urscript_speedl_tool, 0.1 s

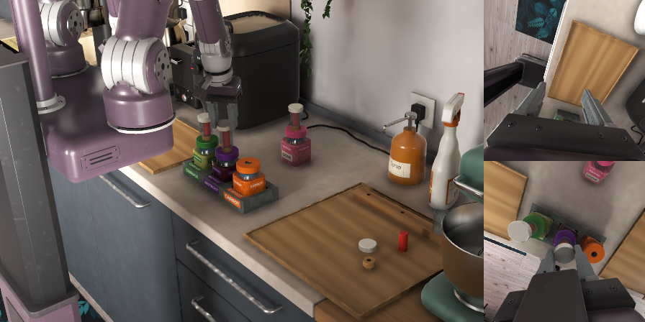R -77 727 1632, 5 99 13, 95 0 -32, 39. L -338 735 1848, 0 100 -1, 70 1 71, 69. Base. Camera 914, -2 46 89, 100 5 0

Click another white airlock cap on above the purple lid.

speedl(in_tool([0.012, 0.001, 0.000, 0.00, 0.00, 0.00]), a=5) # right
rq_move(165) # right
speedl(in_tool([0.000, 0.000, 0.000, 0.00, 0.00, 0.00]), a=5) # left
rq_move(68) # left
set_base([0.000, 0.000, 0.00])
